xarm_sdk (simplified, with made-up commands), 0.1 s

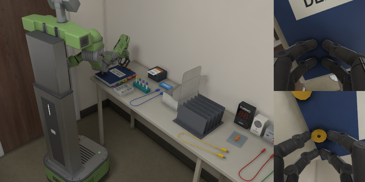R 645 6 49, 5 9 -99, -88 47 0, 24, tips 19 -20 146, 18 20 147, -18 6 147, -18 -8 147. L 438 52 49, 12 -7 -99, -52 -85 0, 8, tips 18 12 147, 18 -12 147, -18 -12 146, -18 12 146. Base. Camera -1047 -1337 1198, 68 48 -55, 59 -81 2
right.set_servo_cartesian([645.3, 5.6, 49.1, -179.9, 6.0, -118.0])
right.set_gripper_position(162)
right.move_thumb(18.7, -20.4, 146.5)
right.move_index(18.4, 19.7, 147.0)
right.move_middle(-18.4, 6.1, 147.2)
right.move_ring(-18.4, -7.7, 147.0)
left.set_servo_cartesian([438.4, 51.8, 49.1, -179.8, -7.8, -31.4])
left.set_gripper_position(55)
left.move_thumb(18.4, 12.1, 146.7)
left.move_index(18.4, -12.0, 146.7)
left.move_middle(-18.4, -11.7, 146.5)
left.move_ring(-18.4, 12.3, 146.4)
base.move(0.0, 0.0, 0.0)

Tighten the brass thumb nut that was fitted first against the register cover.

right.set_servo_cartesian([646.4, 5.7, 47.6, -180.0, 6.0, -118.0])
right.set_gripper_position(37)
right.move_thumb(18.7, -0.4, 137.5)
right.move_index(18.4, -10.3, 132.0)
right.move_middle(-18.4, -22.9, 129.2)
right.move_ring(-18.4, 19.3, 130.0)
left.set_servo_cartesian([436.1, 52.4, 33.6, -180.1, -7.9, -31.4])
left.set_gripper_position(56)
left.move_thumb(18.4, 12.2, 146.7)
left.move_index(18.4, -12.3, 146.8)
left.move_middle(-18.4, -32.1, 152.5)
left.move_ring(-18.4, 32.9, 151.5)
